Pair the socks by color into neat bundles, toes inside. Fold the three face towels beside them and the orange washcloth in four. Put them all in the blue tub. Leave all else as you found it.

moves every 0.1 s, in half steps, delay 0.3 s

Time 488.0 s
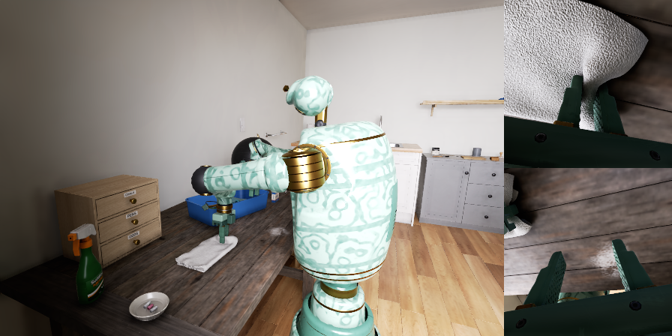C512 R506595563491598485543517588054e571560606 L472636522495600492546510588012e467553461

L503506501502500499497
hold
L502506499501500497497
hold
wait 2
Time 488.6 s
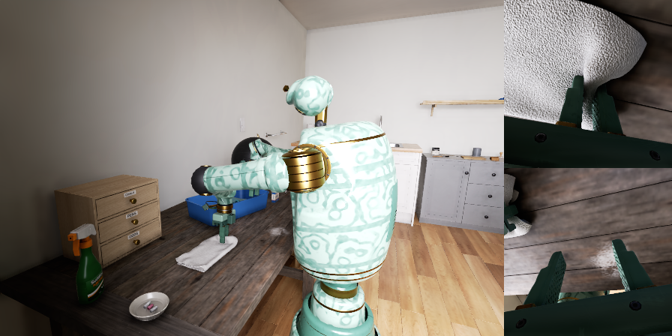C512 R506595563491598485543517588054e571560606 L472636522496600492546509588011e467553461

L499488498504500498500
L498472496509500496500
L496462491511500495497
L495458485511500495500
L490452478514500491500
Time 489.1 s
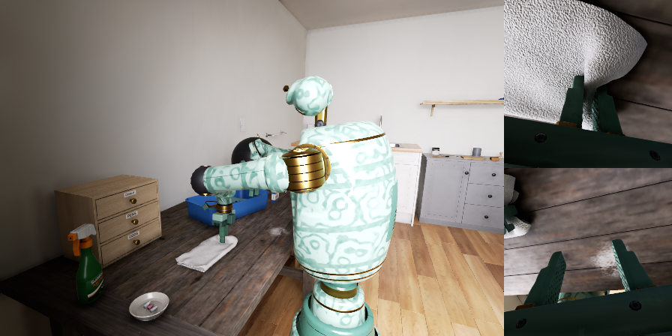C512 R506595563491598485543517588054e571560606 L472634522497600494546507589011e465552458

L487450473519500489500
L484454466523500489500
L480462458523500489500
L478474455524500486500
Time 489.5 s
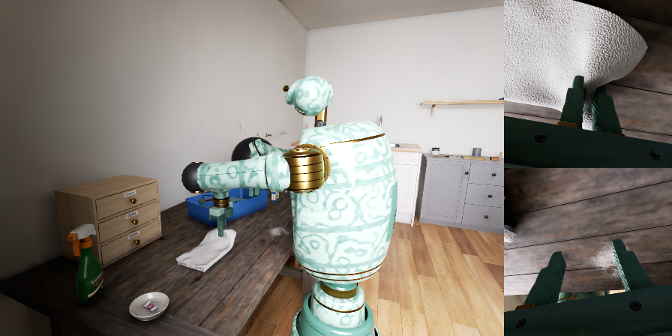C512 R506595563491598485543517588054e571560606 L470624519502600504546496589011e460547446

L477484456524500486500
L476490454524500486500
L477494451524500486500
L477504451524500486500
